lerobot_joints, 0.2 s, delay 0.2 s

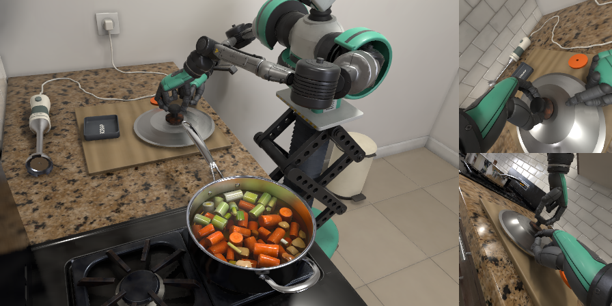R joints 7 65 -21 138 -140 32 -160, 428 -114 926, 35 30 -88, 68 57 47, 0, tips 33 79 94, 29 110 121, 5 40 64, -10 37 58, -22 38 54. L joints 106 32 -96 106 68 -62 55, 509 -20 995, -1 -1 -100, -89 46 0, 31, tips 14 -24 124, 24 -70 125, 6 -71 124, -10 -43 56, -22 -42 51. Torso joints 248. Base. Camera 800 932 1521, -38 -73 -57, -91 42 7
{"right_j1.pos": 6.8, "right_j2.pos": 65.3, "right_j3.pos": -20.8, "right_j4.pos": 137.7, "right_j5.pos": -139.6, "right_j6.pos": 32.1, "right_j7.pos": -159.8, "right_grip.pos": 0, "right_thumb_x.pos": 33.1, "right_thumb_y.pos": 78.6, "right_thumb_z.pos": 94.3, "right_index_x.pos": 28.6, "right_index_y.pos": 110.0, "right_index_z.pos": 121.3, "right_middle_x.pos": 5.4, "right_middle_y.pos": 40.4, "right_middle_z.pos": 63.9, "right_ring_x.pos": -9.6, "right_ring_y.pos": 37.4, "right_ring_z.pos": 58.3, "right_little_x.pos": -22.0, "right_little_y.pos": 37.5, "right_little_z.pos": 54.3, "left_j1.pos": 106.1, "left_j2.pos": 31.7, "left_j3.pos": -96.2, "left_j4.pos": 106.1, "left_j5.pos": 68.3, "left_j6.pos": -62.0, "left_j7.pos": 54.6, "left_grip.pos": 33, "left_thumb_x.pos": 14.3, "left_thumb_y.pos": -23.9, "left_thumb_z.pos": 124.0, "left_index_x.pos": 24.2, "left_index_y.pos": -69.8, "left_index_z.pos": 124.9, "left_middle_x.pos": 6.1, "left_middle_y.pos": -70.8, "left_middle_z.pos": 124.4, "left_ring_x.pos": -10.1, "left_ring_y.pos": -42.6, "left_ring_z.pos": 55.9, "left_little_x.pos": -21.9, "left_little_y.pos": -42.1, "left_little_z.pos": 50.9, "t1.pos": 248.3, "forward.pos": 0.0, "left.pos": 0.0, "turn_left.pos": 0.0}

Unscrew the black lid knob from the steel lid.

{"right_j1.pos": 7.4, "right_j2.pos": 64.8, "right_j3.pos": -21.7, "right_j4.pos": 137.1, "right_j5.pos": -139.6, "right_j6.pos": 32.8, "right_j7.pos": -160.3, "right_grip.pos": 0, "right_thumb_x.pos": 33.1, "right_thumb_y.pos": 78.6, "right_thumb_z.pos": 94.3, "right_index_x.pos": 28.4, "right_index_y.pos": 105.5, "right_index_z.pos": 122.5, "right_middle_x.pos": 5.4, "right_middle_y.pos": 40.2, "right_middle_z.pos": 64.1, "right_ring_x.pos": -9.6, "right_ring_y.pos": 37.5, "right_ring_z.pos": 58.2, "right_little_x.pos": -21.8, "right_little_y.pos": 37.5, "right_little_z.pos": 54.9, "left_j1.pos": 107.2, "left_j2.pos": 15.3, "left_j3.pos": -97.4, "left_j4.pos": 97.1, "left_j5.pos": 63.9, "left_j6.pos": -94.0, "left_j7.pos": 104.6, "left_grip.pos": 17, "left_thumb_x.pos": 20.3, "left_thumb_y.pos": -58.9, "left_thumb_z.pos": 111.0, "left_index_x.pos": 21.2, "left_index_y.pos": -51.8, "left_index_z.pos": 119.9, "left_middle_x.pos": 5.1, "left_middle_y.pos": -53.8, "left_middle_z.pos": 118.4, "left_ring_x.pos": -10.5, "left_ring_y.pos": -42.1, "left_ring_z.pos": 56.4, "left_little_x.pos": -21.4, "left_little_y.pos": -41.9, "left_little_z.pos": 51.3, "t1.pos": 250.3, "forward.pos": 0.1, "left.pos": 0.0, "turn_left.pos": 0.0}
